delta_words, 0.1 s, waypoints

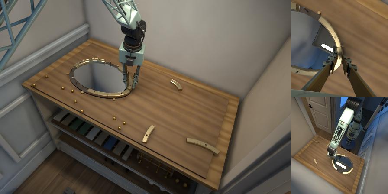R -7 756 800, 0 100 0, 99 0 -14, 26. Base. Camera 817, 8 73 68, 99 -10 0

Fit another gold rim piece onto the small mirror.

R down 9 tipaway 0 close 10 B500500500
